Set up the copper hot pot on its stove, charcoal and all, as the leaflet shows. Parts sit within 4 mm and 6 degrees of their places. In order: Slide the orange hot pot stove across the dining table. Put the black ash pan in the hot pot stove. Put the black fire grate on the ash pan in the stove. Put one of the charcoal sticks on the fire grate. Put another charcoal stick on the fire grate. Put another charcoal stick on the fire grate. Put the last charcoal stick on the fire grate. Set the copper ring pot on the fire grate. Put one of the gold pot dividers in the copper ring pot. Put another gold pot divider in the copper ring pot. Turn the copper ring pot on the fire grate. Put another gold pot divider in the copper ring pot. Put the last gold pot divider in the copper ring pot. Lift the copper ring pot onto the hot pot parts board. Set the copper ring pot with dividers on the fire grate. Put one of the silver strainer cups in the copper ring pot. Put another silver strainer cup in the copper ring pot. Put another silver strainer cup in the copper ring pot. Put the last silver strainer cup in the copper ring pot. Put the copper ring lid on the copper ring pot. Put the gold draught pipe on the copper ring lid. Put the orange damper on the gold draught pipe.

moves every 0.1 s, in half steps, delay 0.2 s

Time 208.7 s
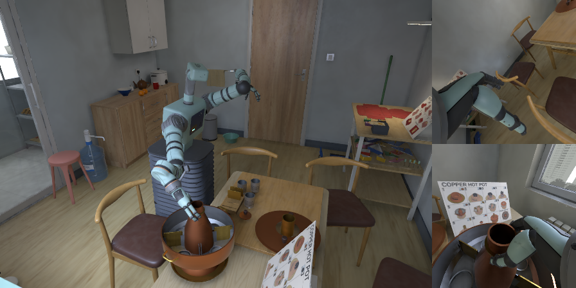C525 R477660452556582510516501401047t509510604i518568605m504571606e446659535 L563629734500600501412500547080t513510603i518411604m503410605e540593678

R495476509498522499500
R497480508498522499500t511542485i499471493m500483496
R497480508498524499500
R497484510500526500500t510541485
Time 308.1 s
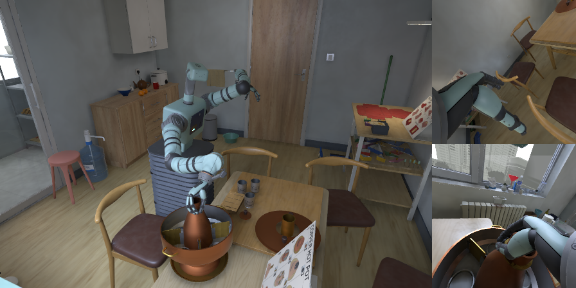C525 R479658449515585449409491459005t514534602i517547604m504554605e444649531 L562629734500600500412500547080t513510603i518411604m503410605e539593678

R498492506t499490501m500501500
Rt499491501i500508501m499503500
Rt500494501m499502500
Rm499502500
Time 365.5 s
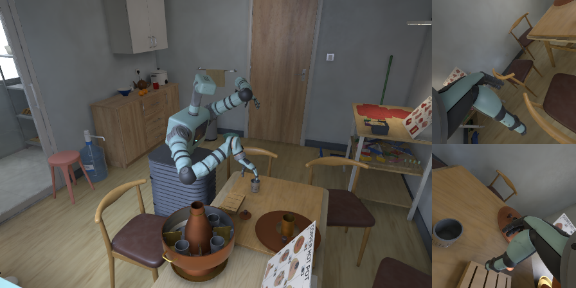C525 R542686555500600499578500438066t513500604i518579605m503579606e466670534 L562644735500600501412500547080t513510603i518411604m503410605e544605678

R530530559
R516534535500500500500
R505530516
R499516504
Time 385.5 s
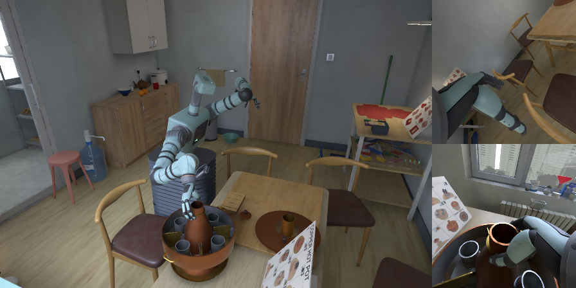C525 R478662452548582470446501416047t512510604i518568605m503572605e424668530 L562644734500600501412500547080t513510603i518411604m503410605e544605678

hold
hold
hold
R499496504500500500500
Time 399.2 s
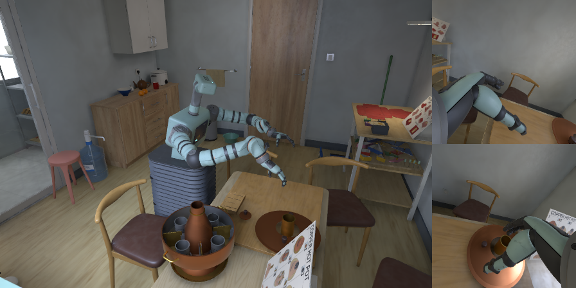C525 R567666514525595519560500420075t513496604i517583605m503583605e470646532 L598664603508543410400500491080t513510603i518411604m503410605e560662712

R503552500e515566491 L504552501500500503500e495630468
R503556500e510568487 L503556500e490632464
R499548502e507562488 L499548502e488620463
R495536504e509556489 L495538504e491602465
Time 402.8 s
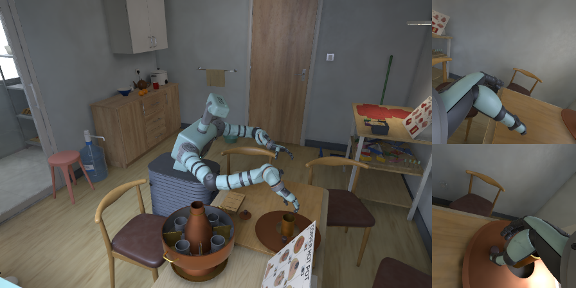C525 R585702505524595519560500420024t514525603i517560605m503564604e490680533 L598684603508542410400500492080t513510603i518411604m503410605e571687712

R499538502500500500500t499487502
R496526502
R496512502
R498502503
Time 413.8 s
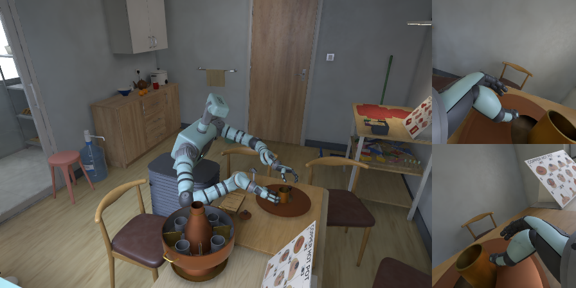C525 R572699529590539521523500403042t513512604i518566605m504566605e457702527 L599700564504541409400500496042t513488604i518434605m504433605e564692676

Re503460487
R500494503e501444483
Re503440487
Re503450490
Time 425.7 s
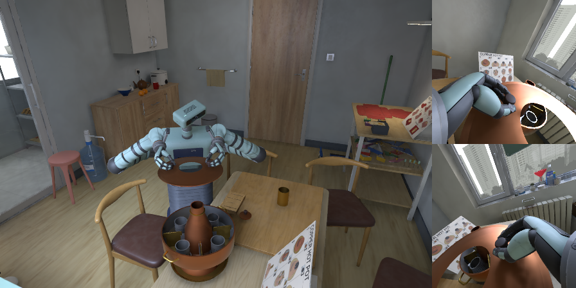C525 R446640506578543455448505415015t513524604i518551605m504551605e365664553 L489641512438544435426494567016t513477604i518448605m504450606e554664579

R510498470503498500500 L508496473503498500500t503479493i498514495
R514500450504498501500t502517494m500495497 L513498454506498499500
R516498437506496499500 L517496442506496499500
R518498431506496499500 L518494438504496501500
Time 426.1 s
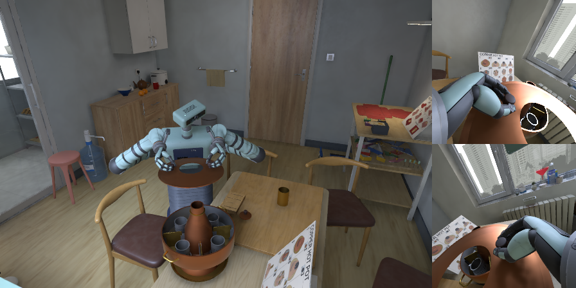C525 R448640500579544457449507414013t512526604i518551605m504552605e369665552 L491641506439546435425493566016t513477604i517447605m504450606e551664578

R515498428504496498500t502516495m500493498 L519494436504496501500
R512498429501498498500 L519496433503496500500
R508498428 L514498430
R507500429 L511500430
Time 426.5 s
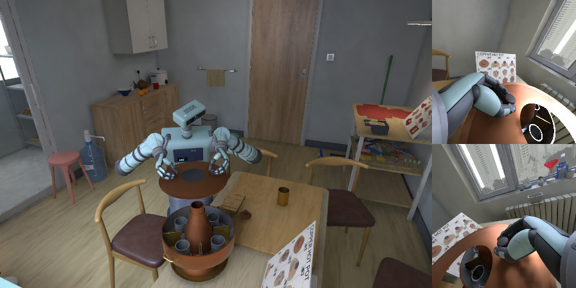C525 R453641483580546462452511413010t513527603i518549604m503551604e378665549 L494641491441549436423490564016t513477604i517447605m504450606e545664573

R506502431 L511502430
R504504430 L513504431
R504506430 L511506433
R504508432 L512506436
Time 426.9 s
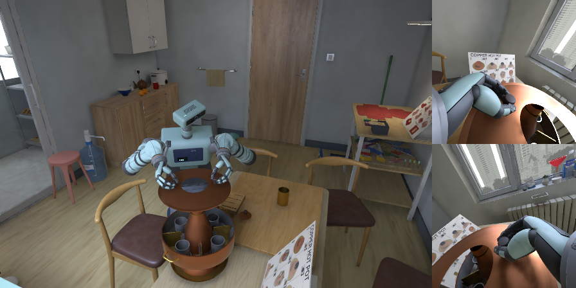C525 R455642467581546462453511413008t513528603i518548604m503550604e388663548 L497643474441549436424490564016t513477604i517447605m504450606e536663569

R502510438 L511510440
R502520456 L509518456
R498532473t502515495i500491497m500494497 L506530472
R496548482 L505548484
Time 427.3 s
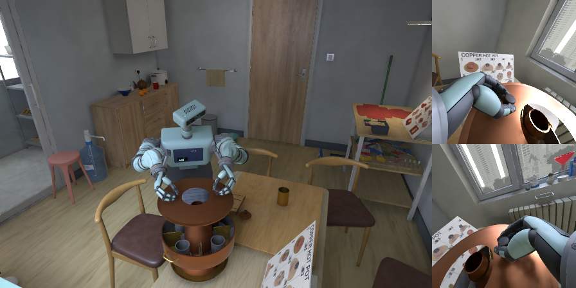C525 R457647452581545462453511413008t513529603i518548604m503550604e400658549 L499647460441549436424490564016t513477604i517447605m504450606e526659566

R496562489 L505562491
R495566494 L504564495
R494560498 L503558500
R494544505 L504542505
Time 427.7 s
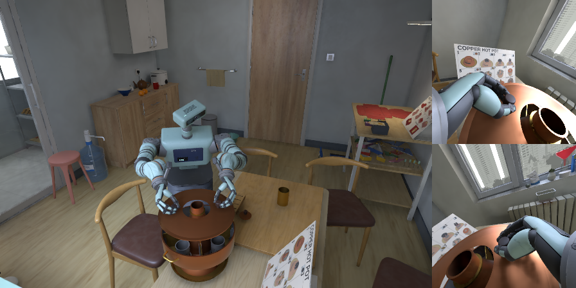C525 R457659449580545461452511413006t513529603i519547604m503549604e400665548 L499659456441549436423491563016t513477604i517447605m504450606e526667566

R494530508 L502526507e506516502
L502512507e502504501
R494502505
hold
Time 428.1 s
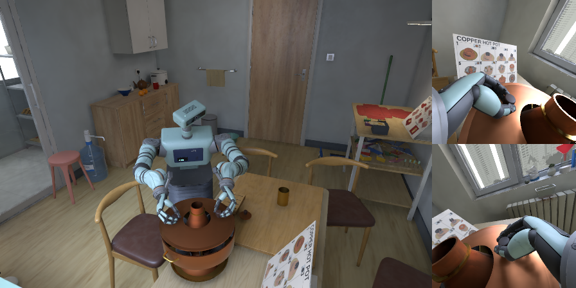C525 R457667449580545461452511413006t513529603i519547604m503549604e398670548 L499667456441549435423491563016t513477604i517447605m504450606e529671566

hold
R496504505498500499500 L504504505498500499500
R498514503496498499500 L505514506496498499500
R498520503 L506518505496498499500
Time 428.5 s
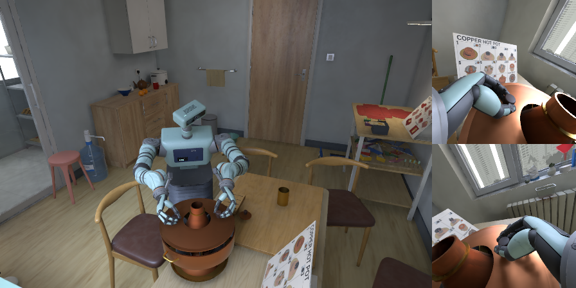C525 R458668449580545461452510413006t513529603i519547604m503549604e398671548 L499668456441548435423491563016t513477604i517447605m504450606e529672566

R496520505498500499500 L506518505
R495516506498500499500e497508500 L505516506
R494512505e497504500 L502512507
R492504504 L502504507
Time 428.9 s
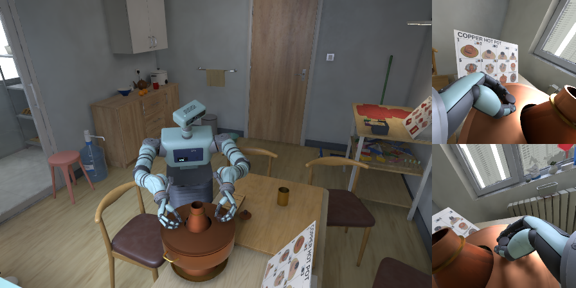C525 R458673448581544461453509412006t513529603i519547604m503549604e397674548 L500673456442547434423493563016t513477604i517447605m504450606e531675567

R494500505
Ri498494498m501493497 Lt501480493i500514495
hold
Rt501511496i499494498m501495498 L502500504500498500500t501484496i500510497m500503499
Rt500504499i500497499m500498499 L502498504t500495499i499504499m500501500
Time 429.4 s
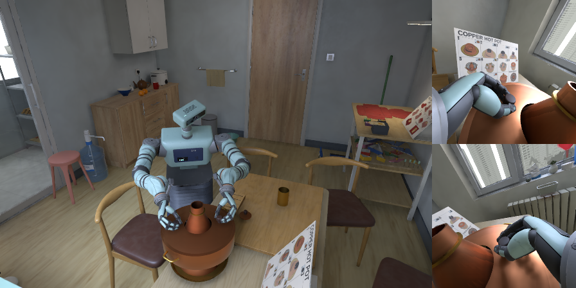C525 R458673448581544461453509412006t513530603i517547604m504549604e397674548 L500674456442547434423493563016t513477604i518447606m504450606e531676567

Rt500499500i501500500m499501500 Lt500501500i499499500m500499500
R492496504500502500500t500499500i501501500m499502500 L502496504t500501500i499499500m500498500
Rt500498500i501502500m500502500 Lt500501500i499498500m500497500
Rt500498500i500502500m500503500 Lt500501500i500497500m500497500
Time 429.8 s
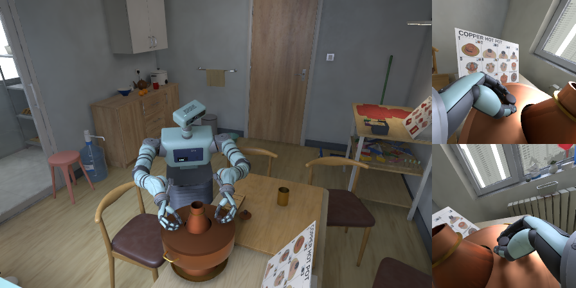C525 R458673448581544461453509412010t513527604i518548605m503550604e396674548 L500674456442547434422493562020t514480605i517446606m504449606e531676567

R496496505t500495500i500507500m500506500 Lt500504500i500494500m500493500
Rt499488500i500513500m500512500 Lt499510499i500490499m500487499
Rt499484500i500515501m500513501 Lt499514499i500486499m500483499
Rt500490501i499511501 Lt499516500i500483500m500482500
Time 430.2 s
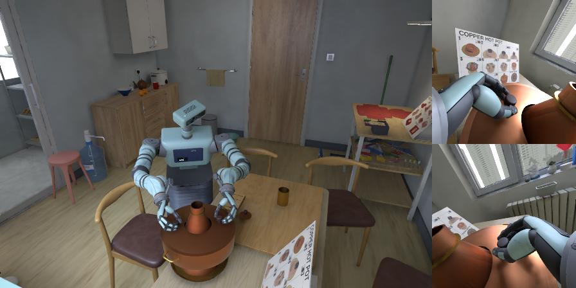C525 R458673448581544460452509413028t513519604i519558605m503559604e396674548 L500674456442547433422493562036t513486605i517438605m504438605e531676567

Rt500496500 L499494504t500516500i500483500m500483500
R498486506 L499478504t500509500
R498472506t500501500 L499456504
R499454507 L501436508
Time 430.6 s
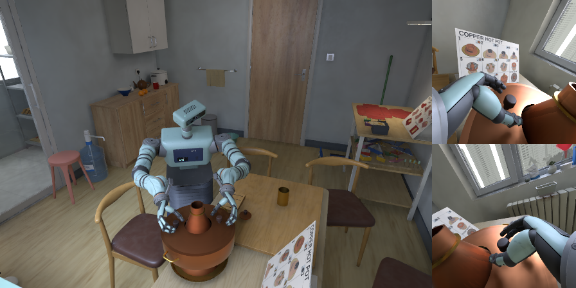C525 R458672448581544460452509413042t513512604i518566606m503566605e396674548 L500671456442547434422493562071t513503604i517419605m504419605e531675567

R499438507 L507430513
R499424507 L524448528501498498500
R498420506 L540476543504496495500
R496430512500498503500 L556500559505494494500e566516526
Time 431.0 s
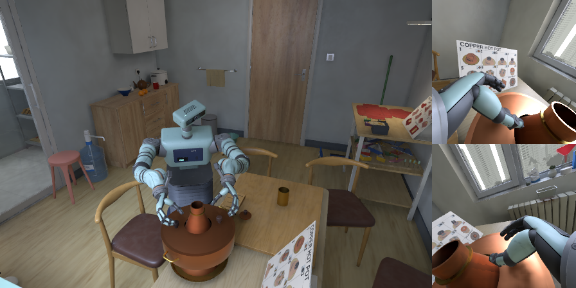C525 R457658448581544461452509412042t513512604i518566606m503566605e400666548 L504659460444549433421493562071t513503604i517419605m504419605e532669567

R488446519502496507500 L567516570505492494500e580522537
R472462529505492514500 L571522575508492493500
R458474541508488519500 L570520577508494493500
R447488552510484523500 L568522576508494493500
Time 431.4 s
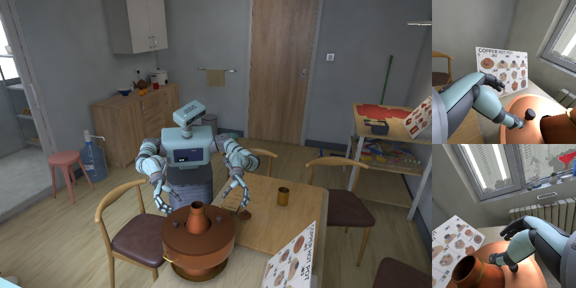C525 R455648451579549464455508411042t513512604i518566606m503566605e401657550 L517662473449553432418495557072t513503604i517419605m504419605e549674575

R439494559511480529500 L569522574509492495500
R438496561511478531500 L571522575511492493500
R438494561510478533500 L572520576509494492500
R437494562510480533500e454492507 L571522575508494493500
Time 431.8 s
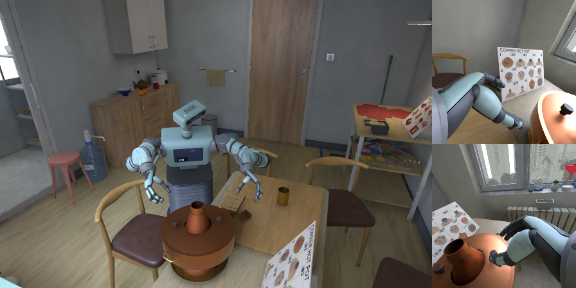C525 R442648463571567478466507406042t513512604i518566606m503566605e388659549 L533668489456559432414496552072t513503604i517419605m504419605e564676589

R437496562508480532500e454492507 L571522575509492495500
R438496561507478533500e457492510 L571522575509492495500e544478580
R438496561507478533500 L571522575511492493500
R439496562504478534500 L574522575511492493500
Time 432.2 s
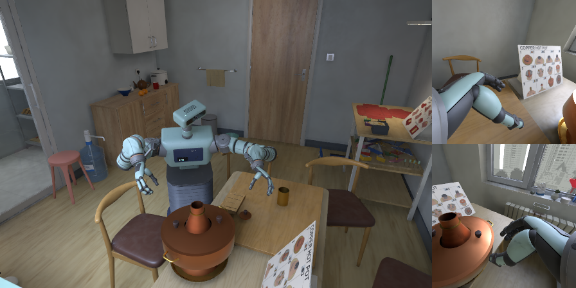C525 R429647476555583492479504402042t513512604i518566606m503566605e376658551 L549673505463564433411497546072t513503604i517419605m504419605e577673607

R439498562504478534500 L574522575509492495500
R439498562503480532500 L574522575509492495500
R438496561501480534500 L571520575509492495500
R438496561500480533500 L568520576509492495500
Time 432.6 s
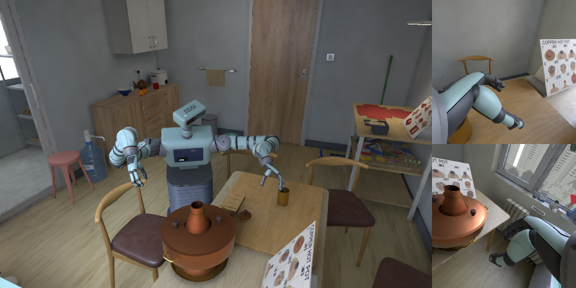C525 R413648491530595500495502400042t513512604i518566606m503566605e365656555 L567680523471571436408499540072t513503604i517419605m504419605e582661629

R441498560498480532500 L568520573509492495500e457392565
R447500552498480532500 L558526565509494495500
R456500544499484527500 L548534552508494496500
R469498534498490519500 L530536530
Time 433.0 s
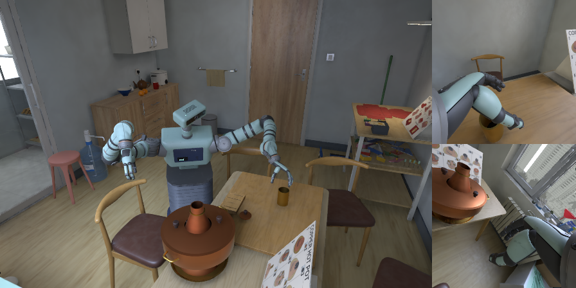C525 R402648502510600500508500400042t513512604i518566606m503566605e354654560 L580685536476575438407500536072t513503604i517419605m504418605e573637645

R479498524500494510500 L513532515
R487498513 L504518508
R496498505502498501500
L499498502
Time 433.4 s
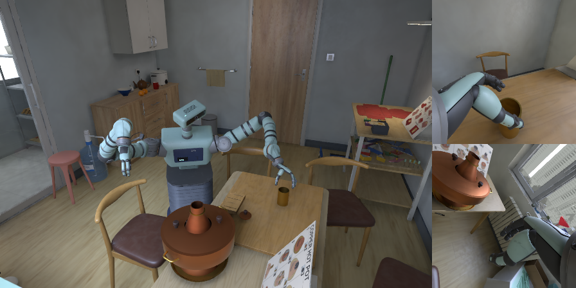C525 R397648507500600500513500401042t513512604i518566606m503566605e350654564 L584692541478576439406500534072t513503604i517419605m504418605e572636647

hold
hold
hold
R496498502
L496496502
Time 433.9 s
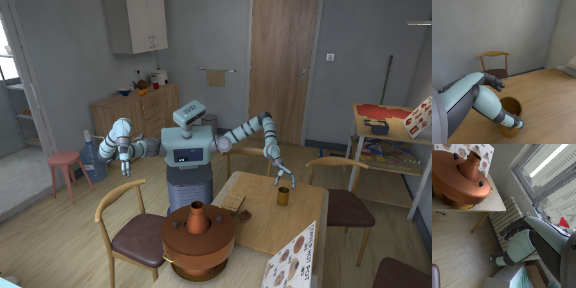C525 R397648507500600500514500401042t513512604i518566606m503566605e350653564 L584692540478576439406500534072t513503604i517419605m504418605e572636647

hold
L499496502
hold
hold
L498506503
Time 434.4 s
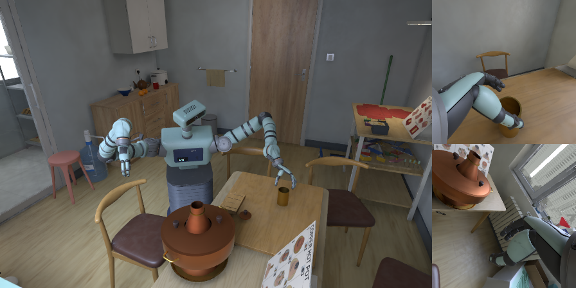C525 R396648507500600500514500401042t513512604i518566606m503566605e350654564 L584692540478576439406500534072t513503604i517419605m504418605e572636647

L498518506501500498500
R499498502 L499526504
L499530502
L499526502
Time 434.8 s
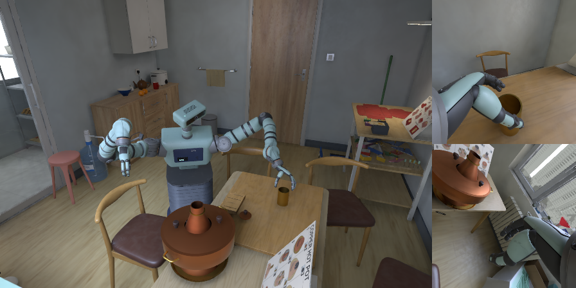C525 R396648507500600500514500401042t513512604i518566606m503566605e350654564 L584696541478577440406500534072t513503604i517419605m504418605e573638646

L500516503
L499506504
L498500503
hold
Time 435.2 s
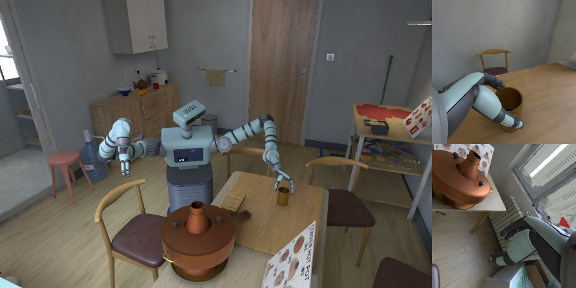C525 R396648507500600500514500401042t513512604i518566606m503566605e350654564 L584701541478577440406500534072t513503604i517419605m504418605e575640645

hold
Lt500497500i501504500m500503500
Lt500495500i501506500m500505500
Lt500495500i500506500m500505500
Lt500495500i500506500m500505500
Lt500495500i500506500m500505500
